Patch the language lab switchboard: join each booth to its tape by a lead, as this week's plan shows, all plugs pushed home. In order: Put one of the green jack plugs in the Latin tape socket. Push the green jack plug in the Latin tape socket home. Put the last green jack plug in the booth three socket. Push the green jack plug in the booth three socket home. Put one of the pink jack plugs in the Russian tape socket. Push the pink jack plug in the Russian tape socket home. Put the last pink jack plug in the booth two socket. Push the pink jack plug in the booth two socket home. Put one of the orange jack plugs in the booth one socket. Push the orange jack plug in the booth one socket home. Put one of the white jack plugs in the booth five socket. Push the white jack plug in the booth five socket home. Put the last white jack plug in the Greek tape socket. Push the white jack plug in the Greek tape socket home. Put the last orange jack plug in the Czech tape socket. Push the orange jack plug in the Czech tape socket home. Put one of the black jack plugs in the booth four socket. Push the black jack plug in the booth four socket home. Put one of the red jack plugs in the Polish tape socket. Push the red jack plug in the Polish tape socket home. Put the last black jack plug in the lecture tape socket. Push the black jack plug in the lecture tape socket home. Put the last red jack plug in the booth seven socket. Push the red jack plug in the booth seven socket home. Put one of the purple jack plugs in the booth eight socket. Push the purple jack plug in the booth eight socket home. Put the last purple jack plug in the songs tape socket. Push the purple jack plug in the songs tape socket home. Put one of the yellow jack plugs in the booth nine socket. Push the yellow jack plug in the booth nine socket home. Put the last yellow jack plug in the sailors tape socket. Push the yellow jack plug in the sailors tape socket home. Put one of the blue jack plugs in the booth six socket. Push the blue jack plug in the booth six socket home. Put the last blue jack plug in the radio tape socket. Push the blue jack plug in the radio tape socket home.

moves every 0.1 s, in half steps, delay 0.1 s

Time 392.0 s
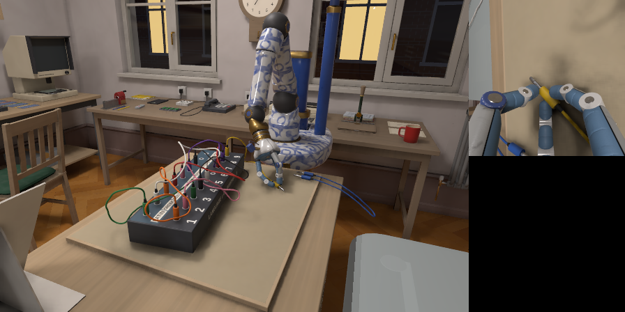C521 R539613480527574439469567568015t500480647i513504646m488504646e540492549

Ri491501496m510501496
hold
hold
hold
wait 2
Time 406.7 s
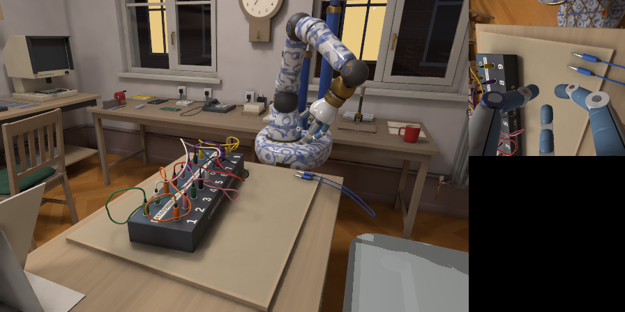C521 R562579490456584531558553438025t500479647i518510647m482510646e561494540

R536582488516498506500
R534584490514498503500
R531578492511498502500
R524566493509498503500
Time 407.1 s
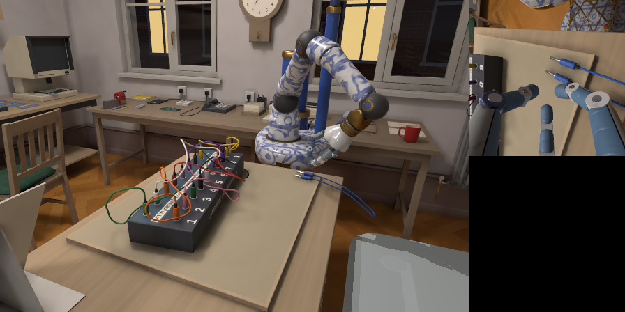C521 R572598488452577543556564447025t500479647i518510647m482510646e568512521

R514548496
R506530498
R500514500500500500500
R500504500
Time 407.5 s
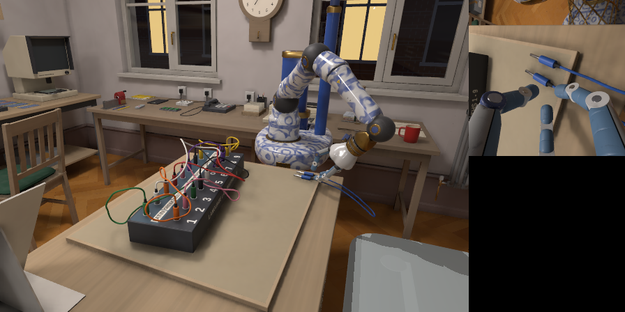C521 R575607487450574545555567450025t500479647i518510647m482510646e571517518

hold
hold
R489502509
R479504519
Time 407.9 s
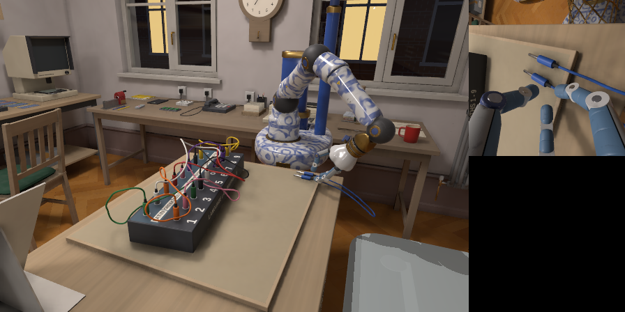C521 R575608487450574545555567450025t500479647i518510647m482510646e570517518

R475504524
R477504523500498500500
R476504521
R477506520
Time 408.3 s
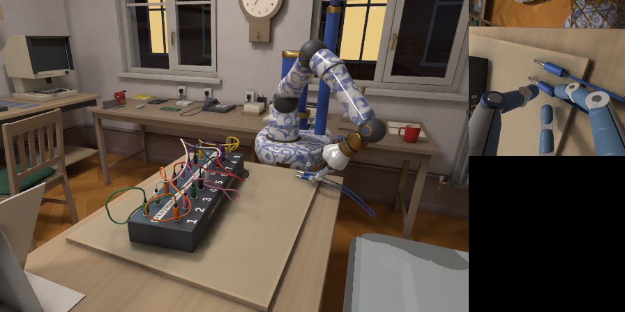C521 R570609492450574545555567450025t500479647i518510647m482510646e568514520

R487512513
R496516505
R500514500
R500510500
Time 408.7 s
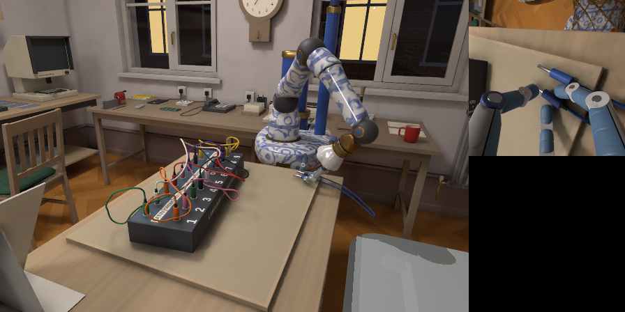C521 R567612494450574545555567451025t500479647i518510646m482510646e567513520

R500508500
Ri500503501m500502501
Rm500504501
Ri500505502
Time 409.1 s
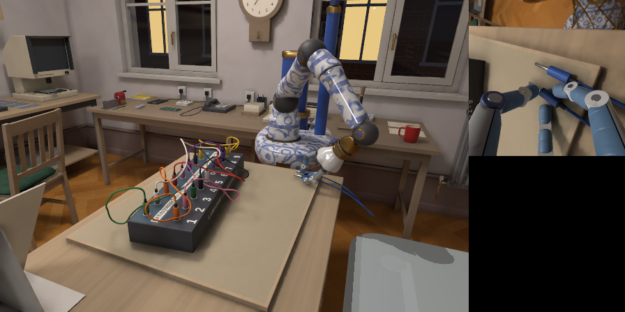C521 R567612494450574545555567451023t500479647i518507646m482507646e567514520

Ri490497501m510497501
Ri484495495m516495495
Ri486496495m514495495
Ri491500496m509500496
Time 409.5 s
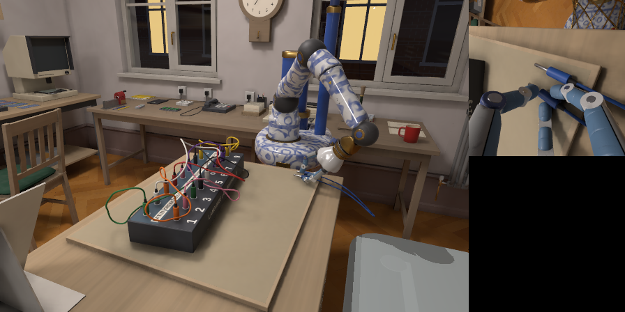C521 R567613494450574545555567451015t500479647i512504646m487504646e567514520

Ri491501497
Ri491502497
hold
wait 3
R500492500
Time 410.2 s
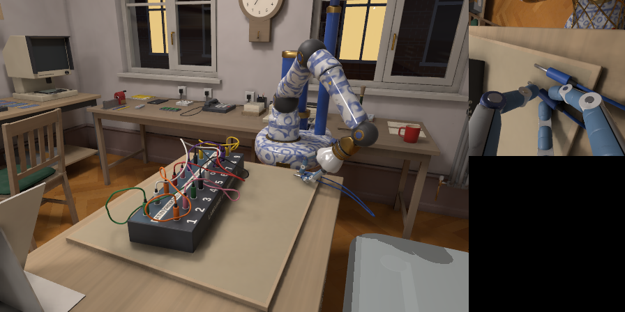C521 R567613494450574545555567451015t500479647i512504646m487504646e567514520

R500482500
R496468501499500498500
R492454498496500498500
R483438497491500497500
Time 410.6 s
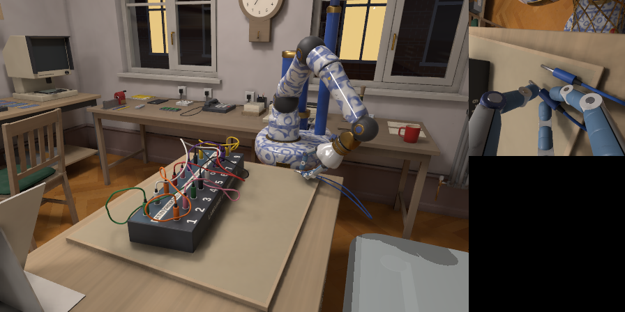C521 R567608494450575544556566450016t500479647i512506646m487505646e566511521

R476426497485502496500
R471418496481504493500
R467414493478504493500
R466412492479502494500
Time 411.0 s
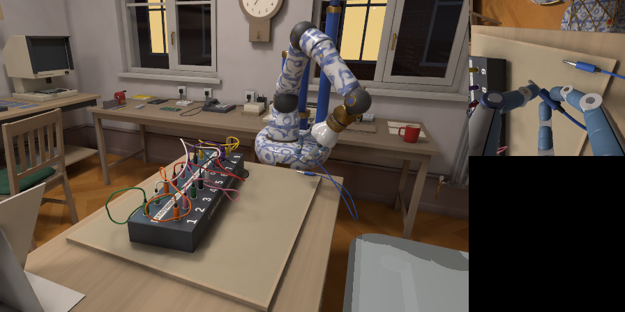C521 R561592493454582535557557441016t500479647i512506646m487505646e562500533

R464412493481504493500
R458420492476504489500
R448426491470506487500
R432438488459508482500
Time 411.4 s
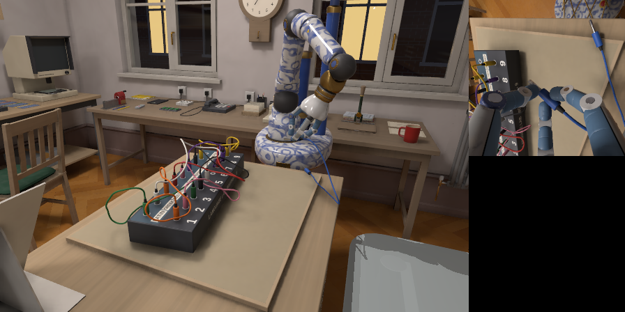C521 R552572490463591518559538429016t500479647i512506646m487505646e557487554

R415452484451510477500
R404464482446512469500
R397470479445512464500
R395474479447512463500
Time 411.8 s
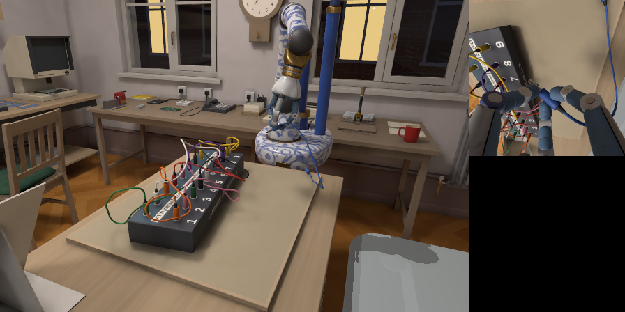C521 R535564486481597488557501418016t500479647i512506646m487505646e556483569

R395482479451512466500
R396490478457510468500
R399500478465508468500
R401504477467508469500
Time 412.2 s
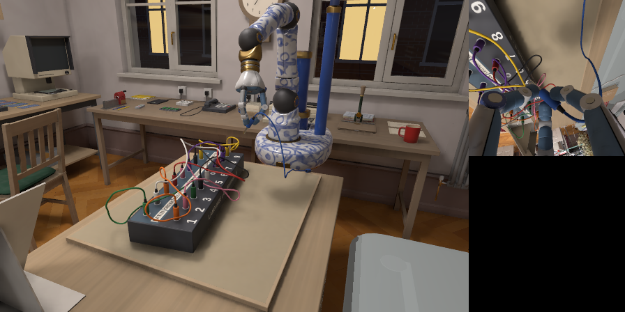C521 R511561480505589454543456421016t500479647i512506646m487505646e550482574

R401506477468506471500
R406510478471506471500
R415516480472504473500
R437532484477502477500
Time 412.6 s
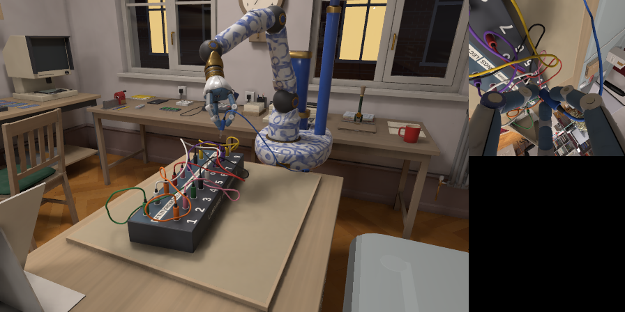C521 R493562475519576438530435430016t500479647i512506646m487505646e539486567

R461550492483502482500
R486566497491502489500
R500576500496502493500
R506572501497500495500
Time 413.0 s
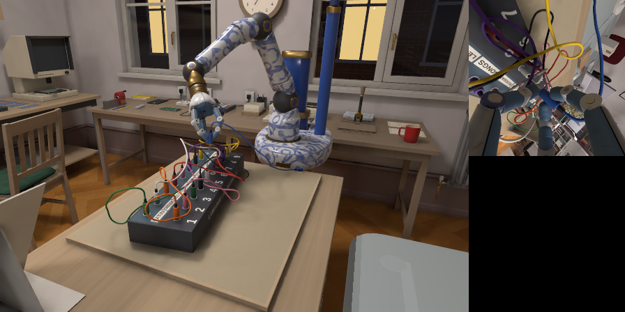C521 R486573473526566430521425437016t500479647i512506646m487505646e526492562

R506562501
R504544502499500498500
R503524501
R501510502
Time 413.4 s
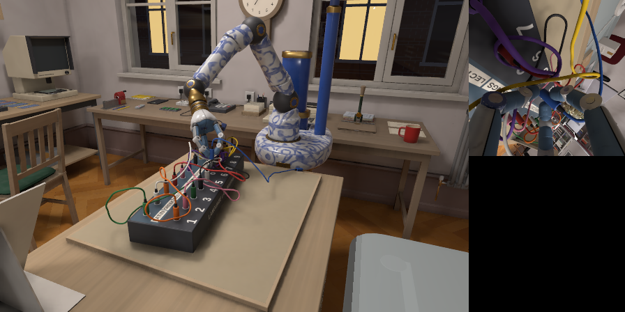C521 R487585473528564429519423438015t500480647i512506646m487505646e520496559

hold
hold
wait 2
R501506502501500497500
R502512503502500496500
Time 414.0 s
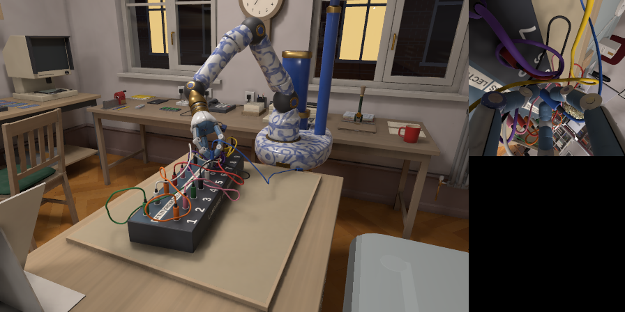C521 R487586474528564429519424438015t500480647i512506646m487505646e519496559

R501514504504500495500
R501514502503500493500
R501514502
R500510500
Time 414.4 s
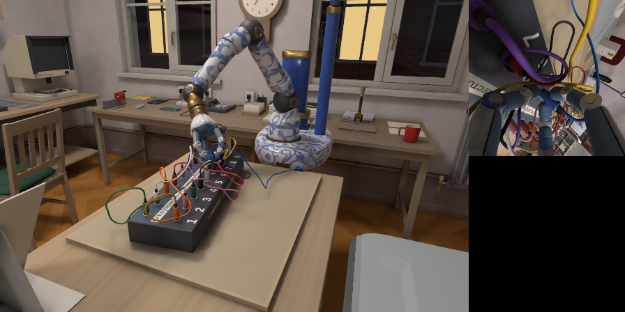C521 R487589474531565430516424437015t500481646i512506646m487505646e518497558

R500506500
R500506500
R500508500
R500508500
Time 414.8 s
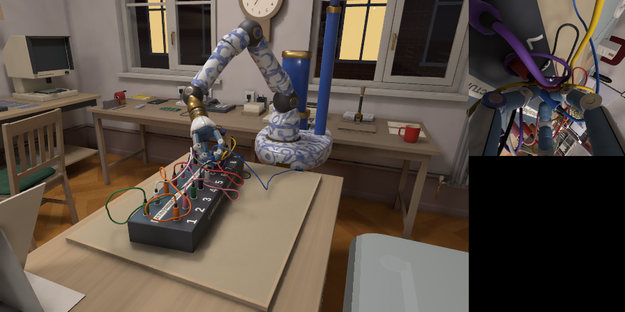C521 R487590474531565430516424437015t500481646i512506646m487505646e517498558

hold
hold
hold
R502506499
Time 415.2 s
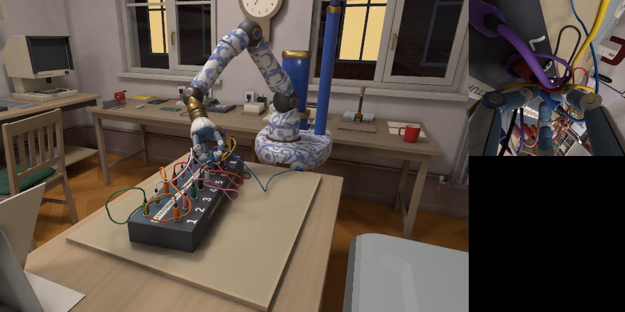C521 R487591474531565430516424437015t500481646i512506646m487505646e516498557

R502510499502500499500
R500512500
R501514502
R501516502
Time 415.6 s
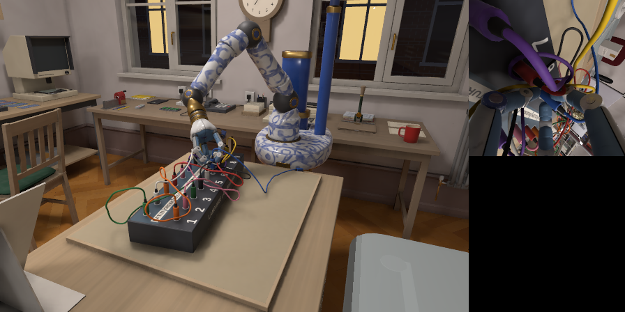C521 R487593474531565431516425436015t500481646i512507646m487506646e516499557

R502516499
R501512497
hold
hold
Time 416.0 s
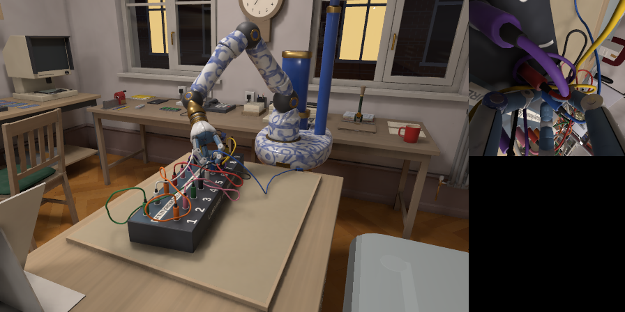C521 R487594475531565431516425436015t500483645i512508646m487507646e515500557

Rt500490502i510506500m490506500
Rt500490501i509505498m491505498
Rm491505498
Ri508504501m495503500
Ri504501502m500501501
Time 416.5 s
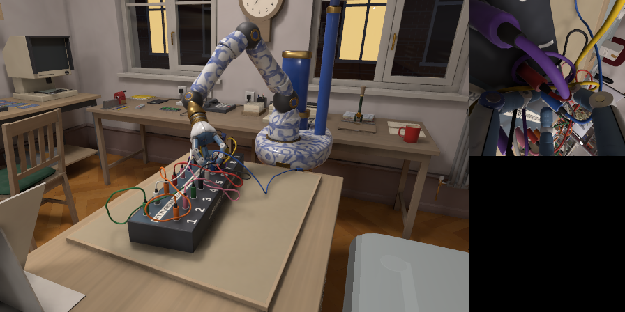C521 R487595474531565431516425436027t500482643i518512644m478512644e515500556

Ri502500502m502500502
Ri500499502
Rm502499501
hold
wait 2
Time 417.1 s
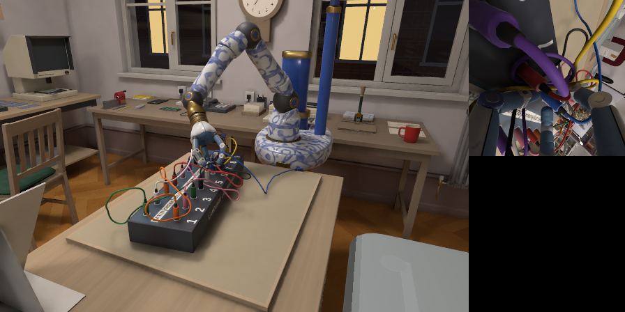C521 R487594474531565431516425436026t500482643i519512646m480512647e515500556

hold
R500490500501500504500
R500478500501498512500
R501470497500496514500
R501470497501494512500
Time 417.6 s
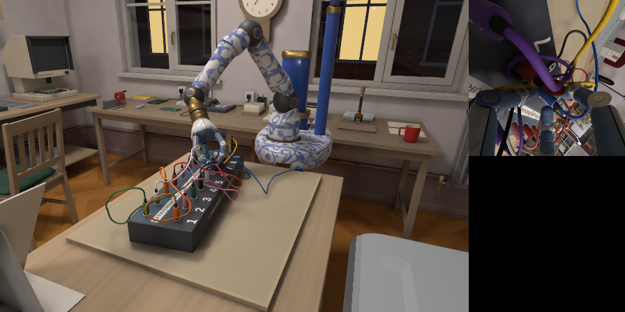C521 R487591474528567431522426436031t500475646i519512647m480512647e518497558

R499480498500496507500
R500492500
hold
hold
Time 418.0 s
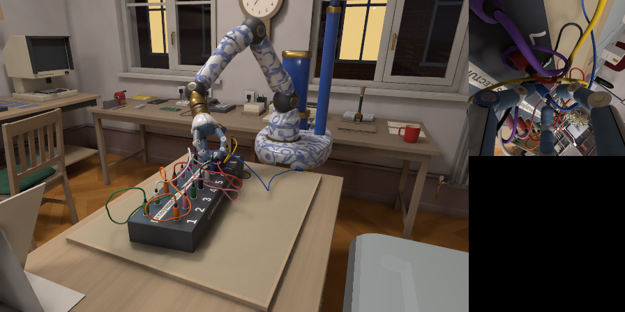C521 R487588474527568432525427437031t500474646i519512647m480512647e520496558

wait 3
Ri491494500m508495500
Ri490494500m510494500
Ri489493499m511493499
Ri490494497m511494497
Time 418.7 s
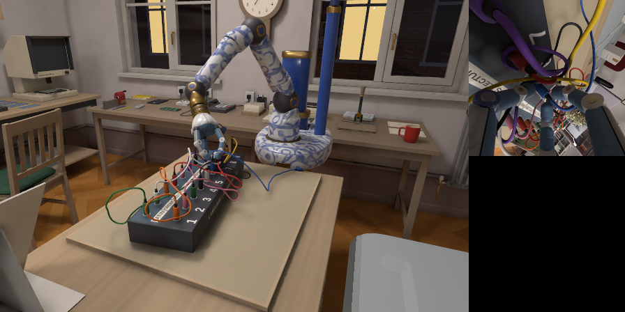C521 R487588474527568432525427437021t500474646i512507647m487507647e520496558

hold
Ri490494495m510495495
Ri485493493m514493493
Ri483493491m517493491
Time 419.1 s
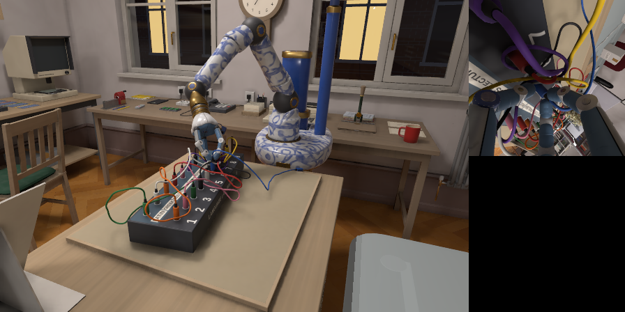C521 R487588474527568432525427437013t500474646i509503646m491503646e520496558

Ri481494489m518494490
Ri479495487m521496488
Ri478497487m522497487
hold
R499504498
R499510498
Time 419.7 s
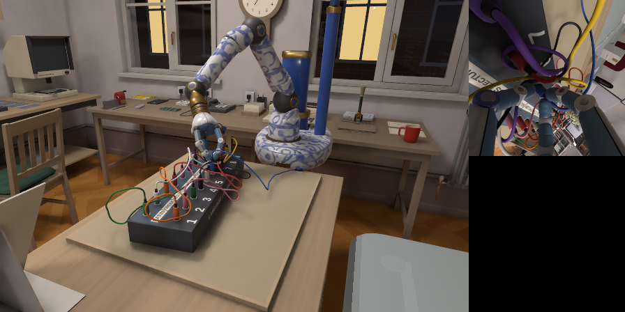C521 R487588474527568432525427437012t500474646i508502646m492502646e520496558

R501516497
R501518497
R502522496
R502526496i493495496m508495496
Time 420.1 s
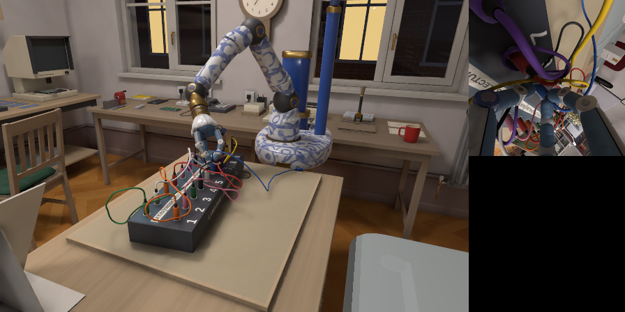C521 R487589474527568431525426437015t500474646i508506646m492506646e519497558

R502528496i490491493m511491493
R501530494i486487490m515487490
R501532494i485485489m516486489
R501522494i485487488
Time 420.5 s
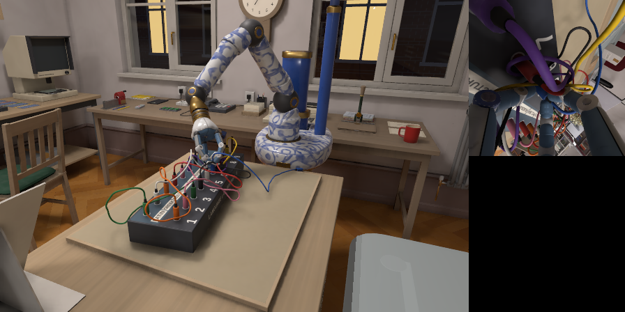C521 R487592473527567431525426437013t500475646i509503646m492503646e518498557

Ri484489489m515490490
hold
hold
hold
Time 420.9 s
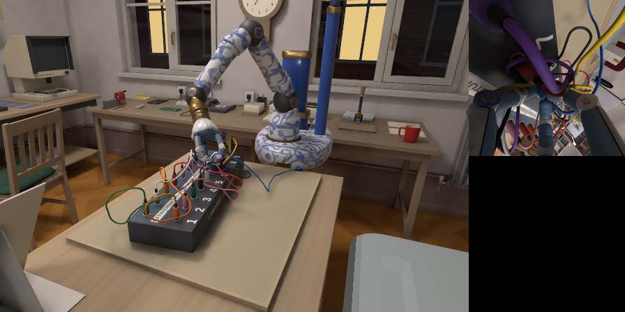C521 R487592473526567431525426437013t500475646i509503645m492503645e518498557

R499506503t500503501i512510502m487510501
R498494504t500504501i515512502m485512501
R498490501i516513502m484512501
R501490502t500501501i510507501m493505501
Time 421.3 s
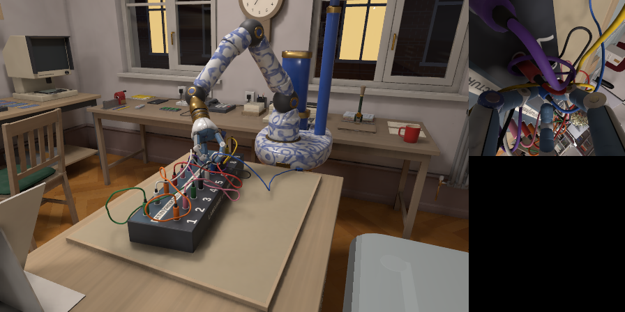C521 R487591474527568432525427437029t500479646i520512647m480512646e518497557

R497492507t500500501i501500500m500499500
R493488514t500502500m501499500
R489476527t500506498i491494497m507496498
R486464536t500497500i497498500m502499500
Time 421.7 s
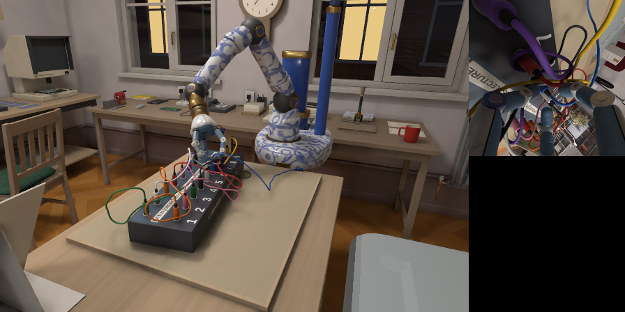C521 R485588477527568432525427437028t500482646i521512646m479512646e520496560

R484460542
R487462538t500495501
R491476523
hold
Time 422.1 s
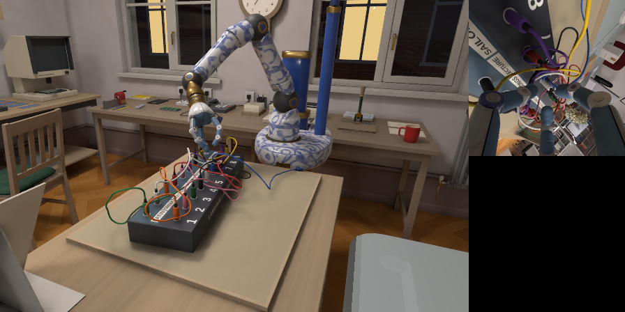C521 R483581484526568432525427437028t500478647i519511647m481511646e522493564

hold
hold
R512486504508504494500t500501500i499499500m501499500
R527470508518510488500t500504499i496497499m503498499
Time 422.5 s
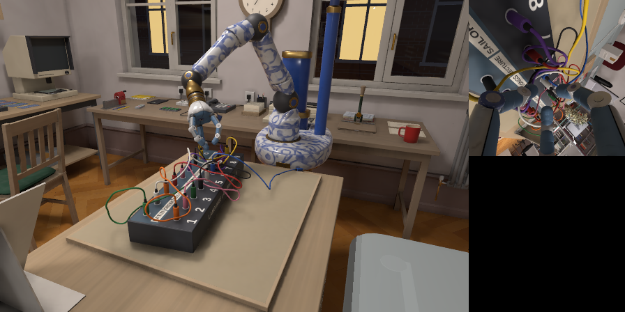C521 R483580485527569432524427436029t500478647i519511647m481511646e523493564

R548452514530516480500t500501500i499499500m501499500
R565446519543520474500t500504499i495497498m504498499
R582458525550526474500t500499501i501500501m500500501
R596476530554530473500
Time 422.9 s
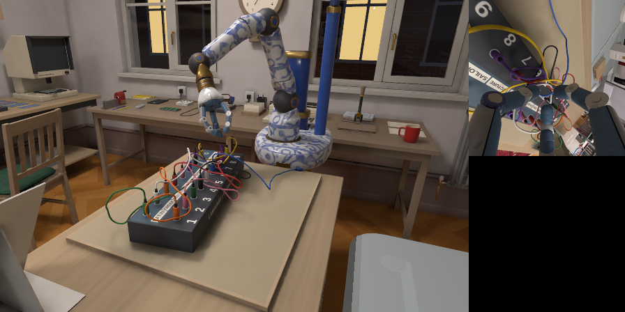C521 R494571488530580448504444417022t500481646i516509646m483510646e533488566

R606494533557532477500i502501501
R611508534559534480500t500499500i501501500
R615514536558536483500
R615516536559538487500
